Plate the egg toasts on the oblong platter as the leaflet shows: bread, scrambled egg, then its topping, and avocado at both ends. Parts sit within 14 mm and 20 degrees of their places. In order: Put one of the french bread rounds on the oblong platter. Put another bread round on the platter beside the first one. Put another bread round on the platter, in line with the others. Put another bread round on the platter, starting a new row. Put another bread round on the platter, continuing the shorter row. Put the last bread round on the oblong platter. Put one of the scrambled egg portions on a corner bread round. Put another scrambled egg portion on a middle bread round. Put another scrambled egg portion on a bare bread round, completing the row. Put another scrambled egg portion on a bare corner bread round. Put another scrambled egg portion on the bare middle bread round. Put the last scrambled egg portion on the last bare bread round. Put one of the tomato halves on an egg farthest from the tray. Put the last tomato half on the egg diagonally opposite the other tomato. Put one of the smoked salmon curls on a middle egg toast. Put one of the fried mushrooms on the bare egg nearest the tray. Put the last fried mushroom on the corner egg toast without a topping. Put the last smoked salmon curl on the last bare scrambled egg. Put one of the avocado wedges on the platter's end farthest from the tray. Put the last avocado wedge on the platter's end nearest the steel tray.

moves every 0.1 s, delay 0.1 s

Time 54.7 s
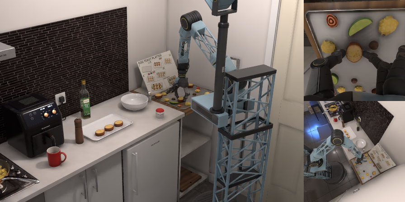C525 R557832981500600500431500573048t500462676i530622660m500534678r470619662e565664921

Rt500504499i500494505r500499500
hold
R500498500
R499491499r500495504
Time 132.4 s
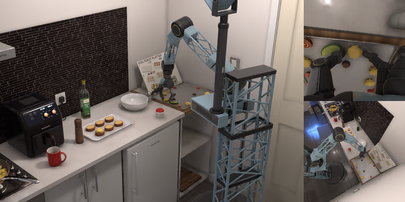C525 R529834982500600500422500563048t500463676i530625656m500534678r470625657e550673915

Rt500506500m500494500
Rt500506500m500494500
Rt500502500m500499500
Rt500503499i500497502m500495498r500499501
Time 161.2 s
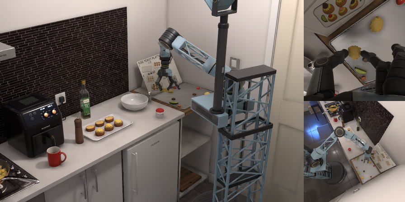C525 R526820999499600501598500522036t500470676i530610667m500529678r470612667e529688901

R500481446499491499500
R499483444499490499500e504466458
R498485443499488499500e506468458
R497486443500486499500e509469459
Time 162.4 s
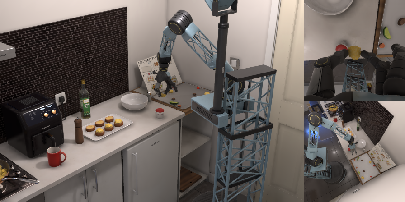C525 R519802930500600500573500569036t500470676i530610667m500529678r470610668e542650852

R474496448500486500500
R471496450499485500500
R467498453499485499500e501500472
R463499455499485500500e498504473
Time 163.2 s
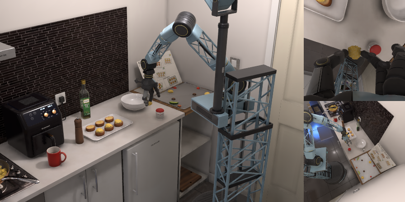C525 R493799891501600501538499592036t500470676i530610667m500529678r470610668e545648829

R450505472500485501500
R449506474500485501500
R448507478499486500500
R447508481499486500500
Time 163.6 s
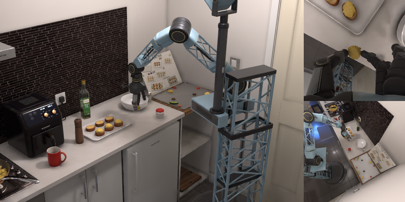C525 R472802878500600501517499598036t500470676i530610667m500529678r470610668e539655823

R446508484500486501500e476527499
R445509486500486501500e476529500
R445510488500486501500e475532504
R445511491500485501500e475534507
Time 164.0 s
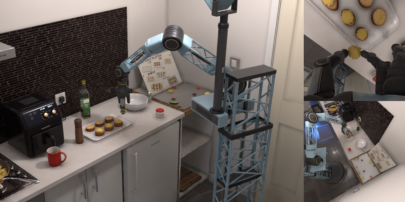C525 R449805871501600500497500600036t500470676i530610667m500529678r470610668e528667823

R445512491499486501500e475537509
R445512491499488501500
R445514492500489502500
R445515493500491502500
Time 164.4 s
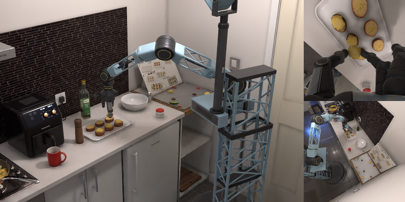C525 R426810867502600500477500597036t500470676i530610667m500529678r470610668e517683826

R449517493499493501500
R454518495499495501500
R463519497500496502500
R472518497
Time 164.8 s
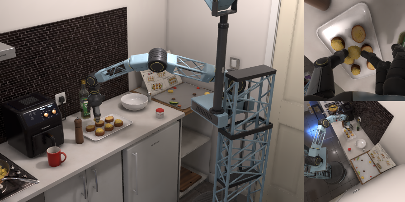C525 R405817864502600500466500594036t500470676i530610667m500529678r470610668e507705833

R482517498
R489515500499500501500
R495509501
hold
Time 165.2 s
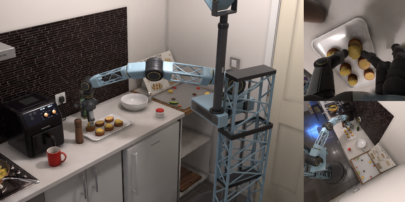C525 R396824863501600500464500593036t500470676i530610667m500529678r470610668e503720838

hold
R501499500500500501500
hold
hold
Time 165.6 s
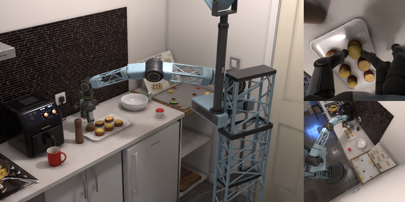C525 R395825863500600500464500593036t500470676i530610667m500529678r470610668e503720838

hold
hold
hold
R500499501
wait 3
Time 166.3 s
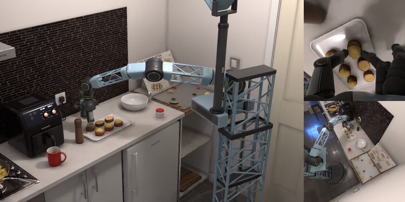C525 R395825863500600500464500593036t500470676i530610667m500529678r470610668e503720838

hold
R500501499
R500503499
R500504499
R500504499
R500504499
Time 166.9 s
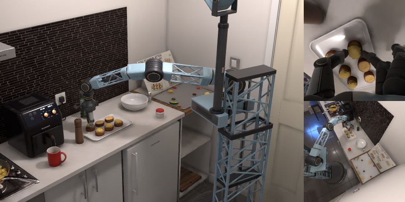C525 R395826863500600500464500593036t500470676i530610667m500529678r470610668e503721838

R500504500
R500503500
R500502501
R500501500
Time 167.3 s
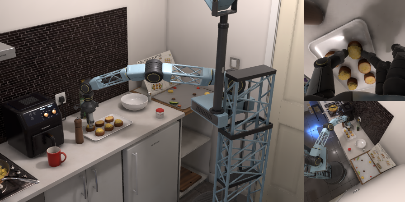C525 R395828862500600500464500593036t500470676i530610667m500529678r470610668e503722838

hold
hold
R501500500t500502499m500497499
R501500500500499500500t500501500m500499500
Rt500499500m500501500
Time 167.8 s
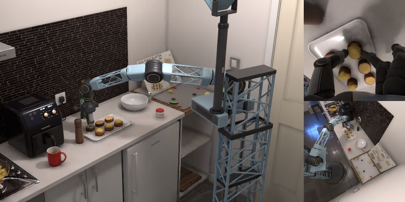C525 R395828862500600500464500593036t500470676i530610667m500529678r470610668e503723838

hold
Rt500498500m500501500
Rt500498500m500501500
Rt500495500m500504500
Rt500494500i500506496m500505500r500506496
Ri500510493m500504500r500510493
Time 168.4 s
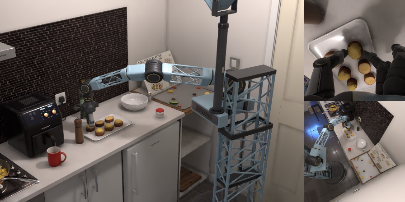C525 R395828862500600500464500593041t500468676i530610667m500532678r470610668e503723838

R500498500t500499500i500511492m500499500r500511492
R501493500t500497500i500508494m500502500r500509493
R503485501500501500500t500495500i500506496m500504500
R510477501m500504500r500503497e505475490
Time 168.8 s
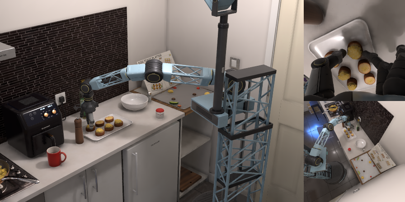C525 R395827862500600500464500593048t500464676i530621660m500535678r470621660e503722838

R518470503
R529469504500501500500r500501499
R539472505500502500500i500501499
R547476507500503499500
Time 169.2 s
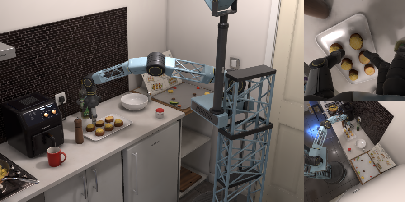C525 R402817863499600500465500594056t500459676i530623658m500538678r470624657e507706833

R551479507500504499500i500502498
R554483509501506499500e525452485
R556485510501506499500e525457486
R556487511500507499500e526460490
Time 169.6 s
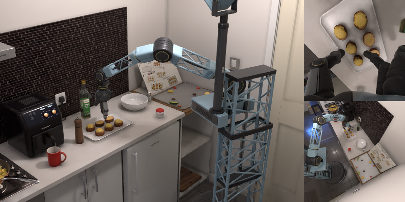C525 R423808866499600500470500596056t500459676i530623659m500538678r470624657e517683827

R555488512500509499500i500503497e526463495
R555489514500510498500e525466497
R555490515500510498500e524469499
R554491519500510499500e524471502
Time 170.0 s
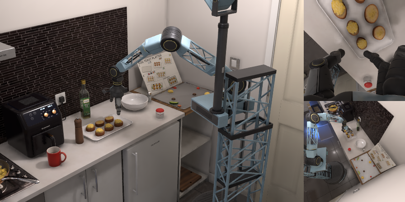C525 R446803871499600500482500598056t500459676i530623659m500538678r470624657e529666825

R553491522500510499500
R551491526500509499500
R548492530500509499500
R545494535500510499500
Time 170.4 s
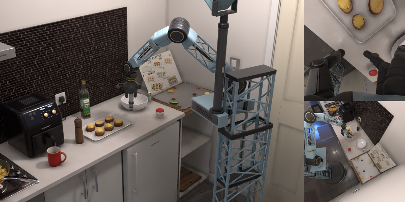C525 R468799879499600500496500600056t500459676i530622659m500538678r470624657e539654827

R542495540500510498500e510489514
R537496544500510499500e505494516
R531496548500510499500e502496520
R527497551501510499500
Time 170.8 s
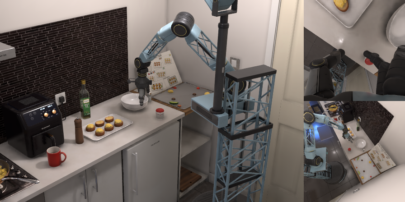C525 R485797895499600499510501599056t500459676i530622659m500538678r470624657e544648835

R524498553501509499500
R521500554500509499500
R519500555500510500500
R518501555500510500500
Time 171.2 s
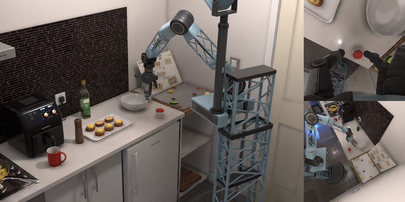C525 R497796919500600499526501597056t500459676i530622659m500538678r470624657e542649849

R517501555501510500500e490512529
R516503555501509500500e488515529
R515504555501509500500
R517505555500510500500
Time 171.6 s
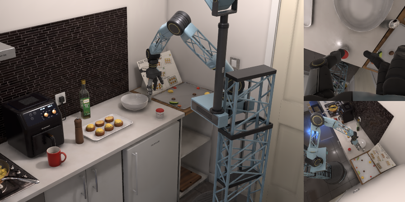C525 R502797939500600500537500593056t500459676i530622659m500538678r470624657e539653859

R518506555500510500500
R519507554501510500500
R520509553501510500500
R521510552501509501500e496520536
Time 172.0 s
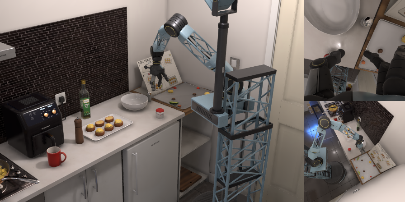C525 R510800962501600499550500586056t500459676i530622659m500538678r470624657e536660874

R523512552500509501500
R524513551500510500500
R524514550501510500500
R524516549501509500500
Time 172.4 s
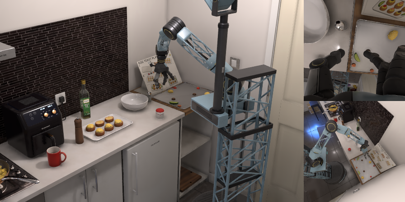C525 R519804984500600499562501578056t500459676i530622659m500538678r470624657e535670890

R524518548501508501500e503527538
R524520548501507501500
R523522547501506500500
R522523544501505500500
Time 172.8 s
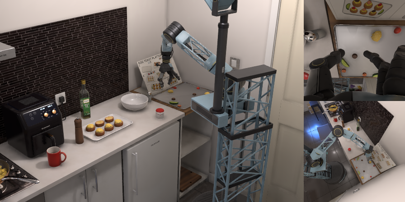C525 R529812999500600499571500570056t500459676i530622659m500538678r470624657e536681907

R519524540501504501500
R516522533
R512521526501501500500
R507519517501501500500
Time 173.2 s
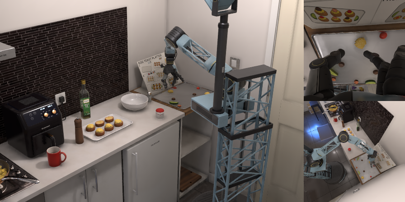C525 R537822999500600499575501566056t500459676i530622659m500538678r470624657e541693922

R504516510
R502510504
hold
hold
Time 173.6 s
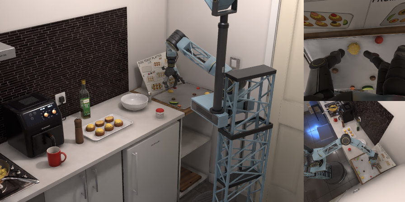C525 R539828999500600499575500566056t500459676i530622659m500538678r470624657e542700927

R500499500
hold
R500501500
R499503499
R499504498e496504498
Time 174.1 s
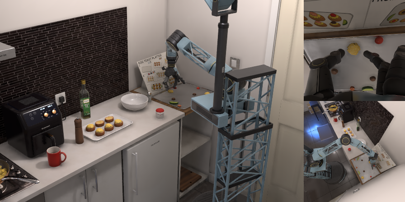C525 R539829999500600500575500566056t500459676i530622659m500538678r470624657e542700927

R499504499
R500505499
R500505499
R500506500
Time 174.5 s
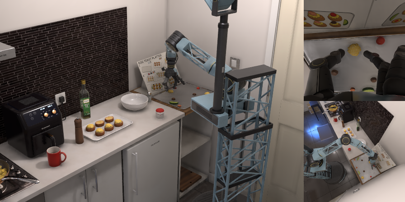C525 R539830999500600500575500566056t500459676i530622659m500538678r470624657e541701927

R500505500
R500505500
R501505500
R500504500
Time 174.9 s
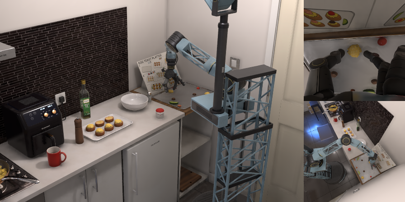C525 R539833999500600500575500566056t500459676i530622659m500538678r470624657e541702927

R500503500
R500502500
hold
hold
